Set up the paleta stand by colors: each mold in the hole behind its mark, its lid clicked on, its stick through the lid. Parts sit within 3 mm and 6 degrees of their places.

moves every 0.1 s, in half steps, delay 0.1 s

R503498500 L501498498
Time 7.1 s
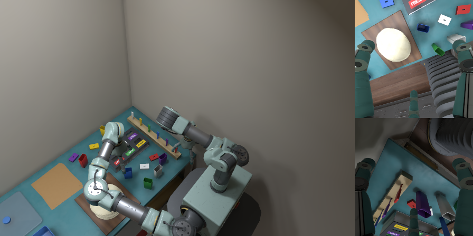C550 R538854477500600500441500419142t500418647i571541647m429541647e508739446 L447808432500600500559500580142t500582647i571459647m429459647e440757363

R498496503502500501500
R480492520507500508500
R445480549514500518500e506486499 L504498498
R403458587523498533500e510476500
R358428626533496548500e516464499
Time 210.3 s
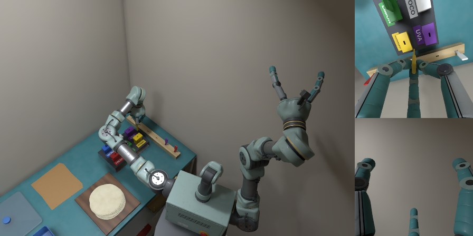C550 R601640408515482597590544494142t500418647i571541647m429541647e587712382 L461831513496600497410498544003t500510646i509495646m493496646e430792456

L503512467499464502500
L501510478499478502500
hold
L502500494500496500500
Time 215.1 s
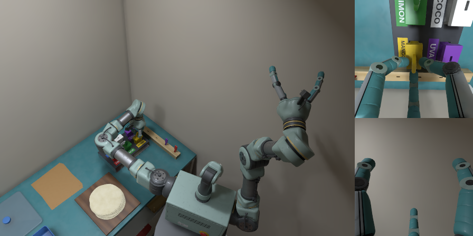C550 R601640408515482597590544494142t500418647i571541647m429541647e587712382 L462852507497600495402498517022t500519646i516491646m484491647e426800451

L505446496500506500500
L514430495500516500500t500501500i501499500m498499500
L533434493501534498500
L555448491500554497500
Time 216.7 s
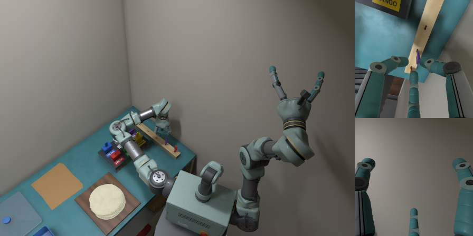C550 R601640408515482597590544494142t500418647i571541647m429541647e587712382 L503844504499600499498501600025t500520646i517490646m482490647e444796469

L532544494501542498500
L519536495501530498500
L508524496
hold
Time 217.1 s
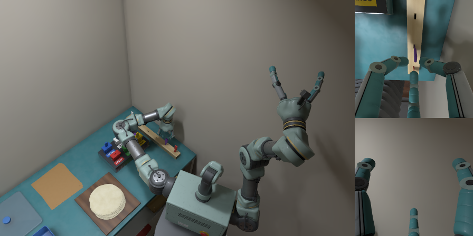C550 R601640408515482597590544494142t500418647i571541647m429541647e587712382 L507850504500600500517500598025t500520646i517490646m482490647e445798470

hold
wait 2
L504508498
L508520496500498500500
L511534496
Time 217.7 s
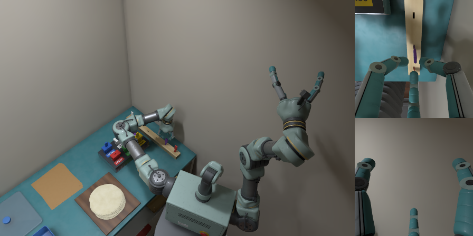C550 R601640408515482597590544494142t500418647i571541647m429541647e587712382 L507851504500600500519500598025t500520646i517490646m482490647e445799470

L511542496500496500500
L508542496
L505538496t500497500i497502500m504502500
L502528497t500496500i496502500
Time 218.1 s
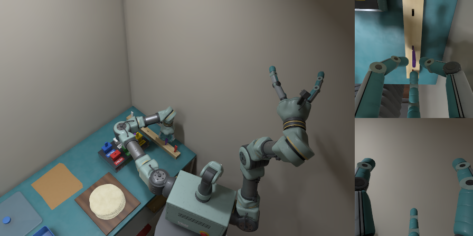C550 R601640408515482597590544494142t500418647i571541647m429541647e587712382 L508858503500600500517500598025t500520646i517490646m482490647e446803471

L501520496t500496500i496502500m504502500
Lt500496500i496502500m505503500
Lt500496500i496502500
Lt500496500i496502500m505503500
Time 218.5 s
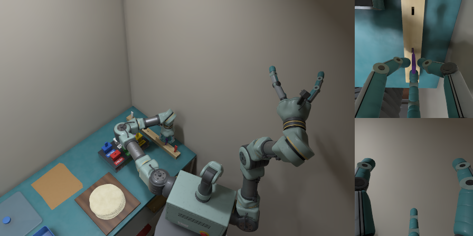C550 R601640408515482597590544494142t500418647i571541647m429541647e587712382 L509862503500600500517500599015t500515646i513492647m486492647e446804471

Lt500496500i496503500m505503500
Lt500496500i495503500m505503500
Lt500499499i497502498m503502498
Lt500495497i492505495m508504495
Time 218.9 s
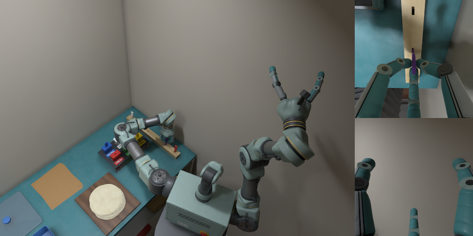C550 R601640408515482597590544494142t500418647i571541647m429541647e587712382 L508862503500600500517500599007t500512647i510494648m491495648e446804471

L501498498t500490494i487507491m512507491
L501490498t500489494i486508491m513507491
L501478498t500489494i486508491
L502458497i487509491
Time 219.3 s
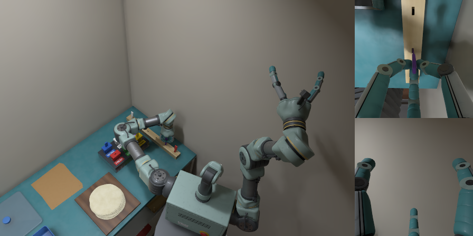C550 R601640408515482597590544494142t500418647i571541647m429541647e587712382 L508862503500600500517500599003t500511646i508495646m493496645e446804471

L502438497
L497416498502494501500t500489494m512507492
L489400501499480502500
L470392507499462502500i486510490
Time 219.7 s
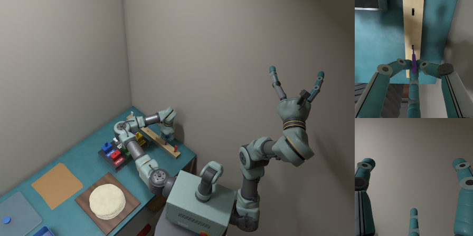C550 R601640408515482597590544494142t500418647i571541647m429541647e587712382 L508854503500600500517500599003t500511645i508495646m493496645e446800471

L443394515499446502500
L418408518499432502500
L399428523498426503500
L389448526498422503500
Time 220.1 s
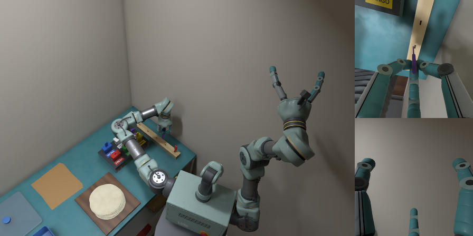C550 R601640408515482597590544494142t500418647i571541647m429541647e587712382 L501839506500600500493500600003t500511645i508495646m493497645e444793469

L384464529499420504500i487511491
L383474531499420504500
L381482530501420506500
L381488530501420506500
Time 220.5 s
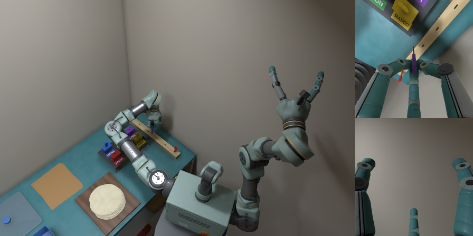C550 R601640408515482597590544494142t500418647i571541647m429541647e587712382 L481832511499600498447501585003t500511645i508495646m493497645e436790462

L381494530501420506500
L385498528501422506500
L389500526501426506500
L399504523501432506500
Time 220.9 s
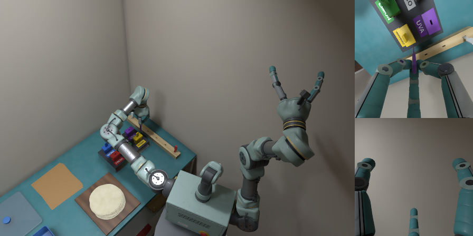C550 R601640408515482597590544494142t500418647i571541647m429541647e587712382 L465831515498600497420500559003t500511645i508495646m493497645e432791458

L414506520501442506500t500488494i487511490m512506493
L432508516500454503500
L454510510500468503500
L471510505500478503500
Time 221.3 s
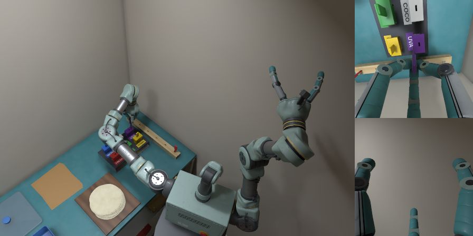C550 R601640408515482597590544494142t500418647i571541647m429541647e587712382 L450832519497600496404498529003t500511646i508495646m493496645e431791457

hold
hold
hold
Li488512490m511506493
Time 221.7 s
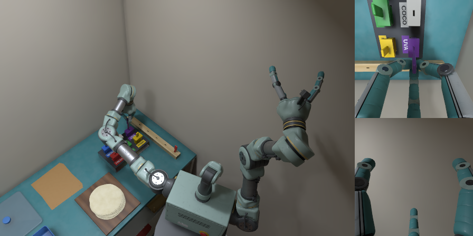C550 R601640408515482597590544494142t500418647i571541647m429541647e587712382 L446834520496600495402497520003t500511646i508495646m493496645e431792457

hold
hold
L503498500
L506500502
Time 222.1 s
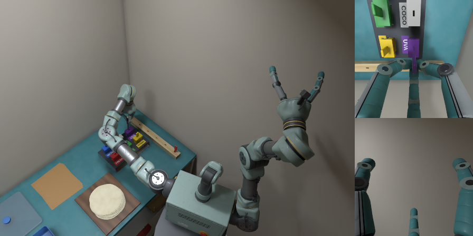C550 R601640408515482597590544494142t500418647i571541647m429541647e587712382 L446834520496600495402497520003t500511646i509495646m493496645e431792457

L508502506
L510504507
L508506506
L506506502
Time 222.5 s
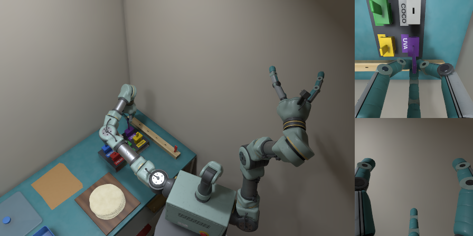C550 R601640408515482597590544494142t500418647i571541647m429541647e587712382 L447835521496600495402497520003t500511646i509495646m493496645e432792458

L503504500
L502504497t501488493i487513490m510506494
L502504497
L502504497
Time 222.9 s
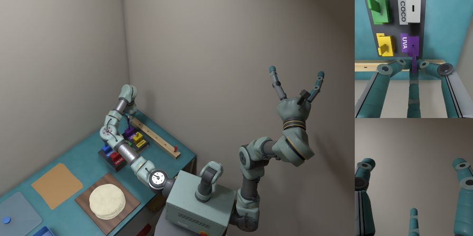C550 R601640408515482597590544494142t500418647i571541647m429541647e587712382 L448836522496600495402497520003t500511645i509495646m493497645e432793458

L501506498
L500506497
L500506497
hold
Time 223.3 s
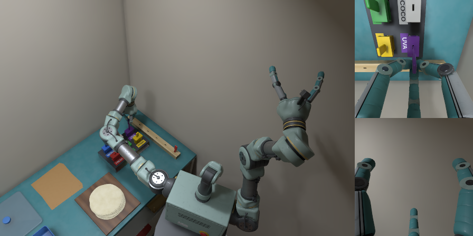C550 R601640408515482597590544494142t500418647i571541647m429541647e587712382 L448838522496600495402497520003t500511645i509496646m493497645e432793458

hold
hold
Lt501487493m509505495
hold
L501498496
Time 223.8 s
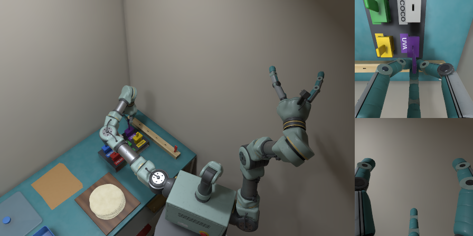C550 R601640408515482597590544494142t500418647i571541647m429541647e587712382 L447838522496600495402497520003t500511645i509495646m493496645e432794458

L500508493506500499500
L499520489510500497500
L498536486512500494500
L497548488512498494500
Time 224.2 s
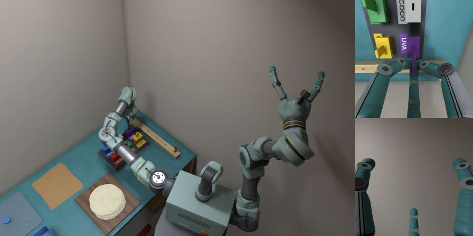C550 R601640408515482597590544494142t500418647i571541647m429541647e587712382 L447841521497600499402497520003t500511645i509495646m493496645e429796455

L499554492
L499552494
L502540497
L502526497
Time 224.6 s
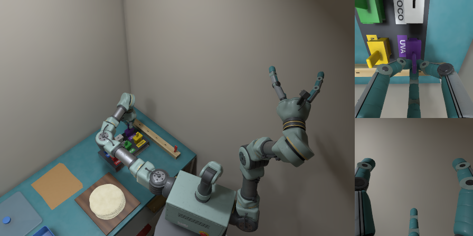C550 R601640408515482597590544494142t500418647i571541647m429541647e587712382 L447850520499600502402498519003t500511645i509495646m493496645e427799452

L502512497
hold
hold
hold
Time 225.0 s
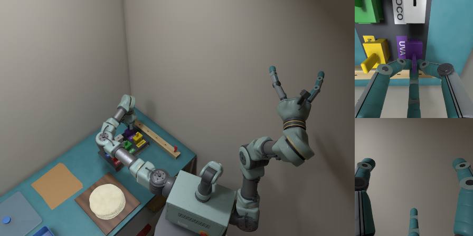C550 R601640408515482597590544494142t500418647i571541647m429541647e587712382 L447852520499600502402498519003t500511645i509495646m493496645e427799452

hold
Li487514490m508505496
Lt500493496i493507495m504502498
Lt500499500i499500500m501500500
Lt500502500i501499500m499499500
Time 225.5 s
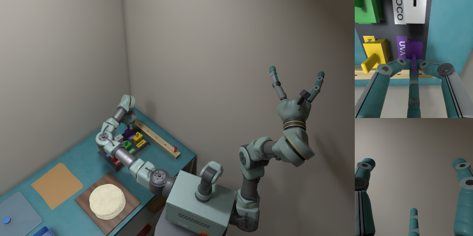C550 R601640408515482597590544494142t500418647i571541647m429541647e587712382 L447852520499600502402498519004t500511646i509495646m493496646e427799452

Lt500503500i502499500m498499500
Lt500504499i503499499m496498499
Lt500506500i506497500m493496500
Lm493496501
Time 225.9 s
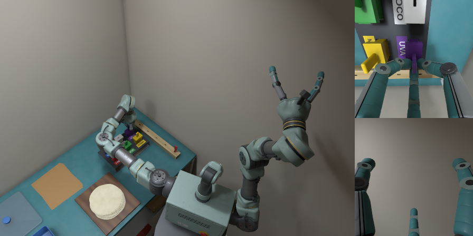C550 R601640408515482597590544494142t500418647i571541647m429541647e587712382 L447852520499600502402498519013t500516645i512493646m489494645e427799452

hold
L501490496t500501501m497498501
L500476497
L501456498502504501500
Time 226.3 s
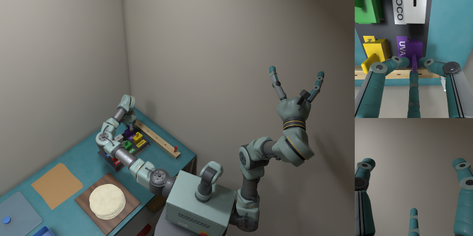C550 R601640408515482597590544494142t500418647i571541647m429541647e587712382 L447851520499600502402498519021t500519646i516491646m484491646e427799452

L502436501502510501500
L503432512503524502500t500501500i502499500m498499500
L502440527505544504500
L503456545506562505500
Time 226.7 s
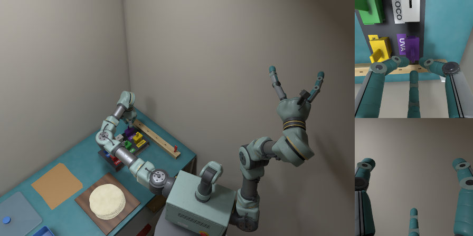C550 R601640408515482597590544494142t500418647i571541647m429541647e587712382 L447842522498600504404497529024t500520647i517490646m483490647e428797454

L502472557508576509500t500501500
L503482565508582509500
L502490567509586512500
L503494568509586512500
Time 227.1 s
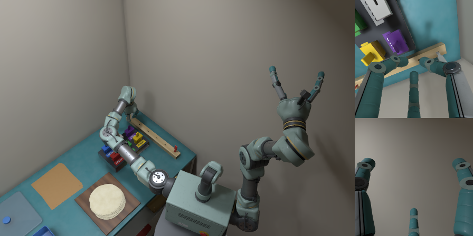C550 R601640408515482597590544494142t500418647i571541647m429541647e587712382 L447839532497600509424492565025t500521647i518490646m482490647e433794460

L503498568509586515500
L502504567509586515500
L502510567509586517500
L501518564508582516500
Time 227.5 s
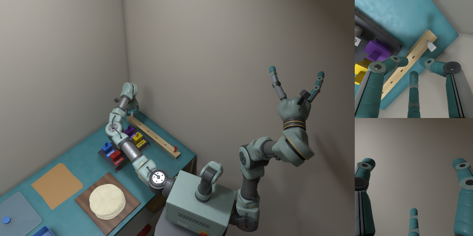C550 R601640408515482597590544494142t500418647i571541647m429541647e587712382 L447839543495599515462484591025t500521647i518490646m482490647e440793466

L502528560507580518500
L502536550507572518500
L504544538505562516500
L502544524505548514500
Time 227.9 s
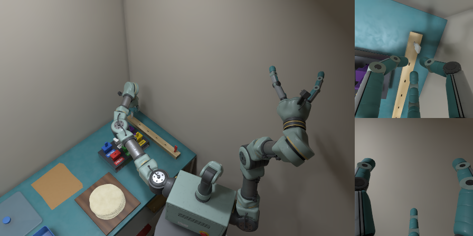C550 R601640408515482597590544494142t500418647i571541647m429541647e587712382 L447844552493598520499480598025t500521647i518490646m482490647e444794470

L500540513503536510500
L499528504504522505500
hold
L502504497502506501500
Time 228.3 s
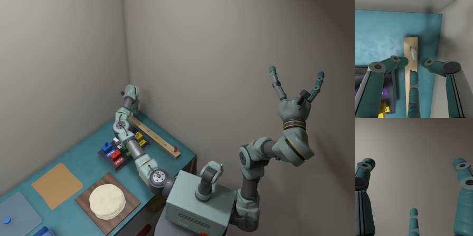C550 R601640408515482597590544494142t500418647i571541647m429541647e587712382 L447851555492597523519479596025t500521647i518490646m482490647e446798471

hold
hold
hold
L500508503
L500520507
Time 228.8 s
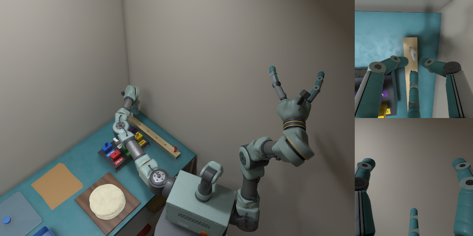C550 R601640408515482597590544494142t500418647i571541647m429541647e587712382 L447851554492597523521479596025t500521647i518490646m482490647e446798471

L500534510
L500542510
L501542506
L500538503t500496500i497501500m504502500
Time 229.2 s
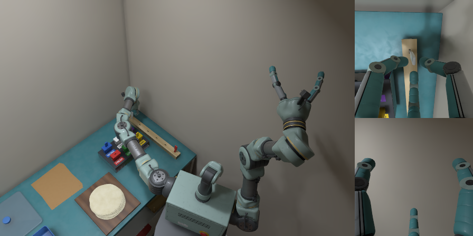C550 R601640408515482597590544494142t500418647i571541647m429541647e587712382 L447857556492597523521479596025t500521647i518490646m482490647e448801472

L500526497t500495500i496502500
L501516496t500495500m504502500
Lt500495500i496502500m505503500
L502502497t500495500i496502500
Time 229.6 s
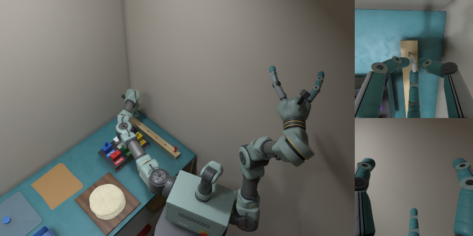C550 R601640408515482597590544494142t500418647i571541647m429541647e587712382 L447862557492597523521479596017t500516647i515492646m486492647e448803472

Lt500495500i496502500m505503500
Lt500495500i496502500m505503500
Lt500495500i496503500m505503500
Lt500497498i497502498m503502498
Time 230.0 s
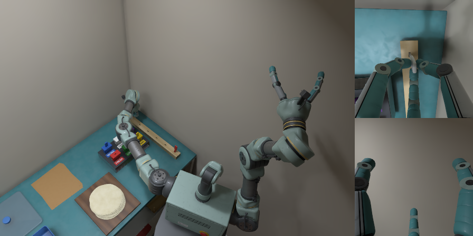C550 R601640408515482597590544494142t500418647i571541647m429541647e587712382 L447862557492597523521479596007t500511647i511493647m490495647e449803472

Lt500494496i492505495m507504495
Lt500491494i488507492m511506492
L501490496m511506493
L502480494
L503464492i489507493
